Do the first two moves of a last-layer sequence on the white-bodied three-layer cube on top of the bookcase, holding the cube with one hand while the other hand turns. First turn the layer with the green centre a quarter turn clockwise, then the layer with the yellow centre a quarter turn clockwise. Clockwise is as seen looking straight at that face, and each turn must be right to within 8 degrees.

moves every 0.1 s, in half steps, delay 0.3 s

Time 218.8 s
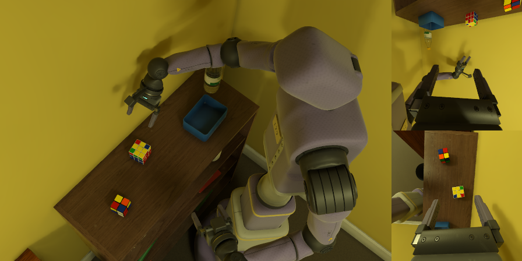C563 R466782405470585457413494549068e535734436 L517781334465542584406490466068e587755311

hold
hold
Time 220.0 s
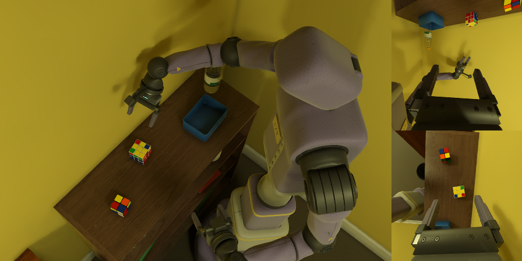C563 R466781405470585457413494549068e536734437 L517781334466542584406490466068e587755311

R502540499e494534502 L503540498e499538488
R503550498e494540499 L503550498e497540490
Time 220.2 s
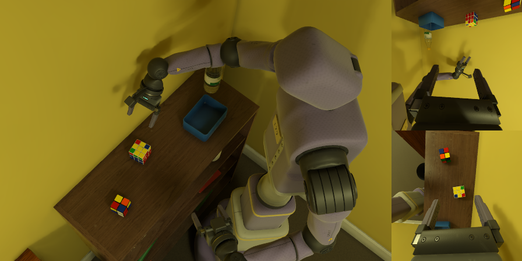C563 R466782405470585457413494549068e535734437 L517782334465542584406490466068e587755311

R504548499e496540498 L503550500e497540490
R502542499e494538499 L502544499e498538491
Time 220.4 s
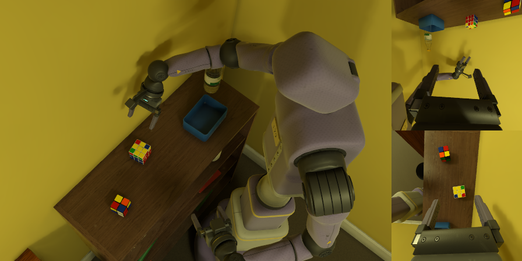C563 R467786405470585457413494549068e535737438 L517786334466542584406490466068e587759309

R502540499e494538499 L503540498e497538492
R504536499e496538501 L503538498e498538494
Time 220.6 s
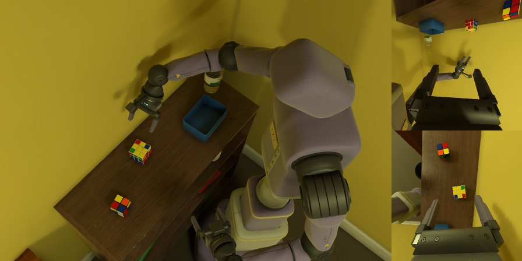C563 R467792405470585457413495549068e535742438 L517791334466542584406490467068e587763308

R504536499e496536501 L503538500e498538494
R503538500e494536499 L503538500e497538492
